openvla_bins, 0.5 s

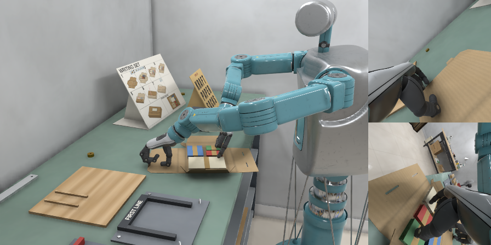R 127 100 1315, -34 88 33, 0 35 -94, 49, tips 15 3 124, 15 91 125, 6 44 74. L -102 153 1254, -12 93 35, 99 14 -3, 19, tips 16 -23 107, 17 -71 107, 6 -44 74. Base. Camera 583, -1 -94 -35

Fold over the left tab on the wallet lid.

128 128 128 128 128 128 124 128 127 128 128 128 128 128 128 128 130 130 129 125 139 97 49 128 128 128 128 129 127 128 128 128 128 128 128
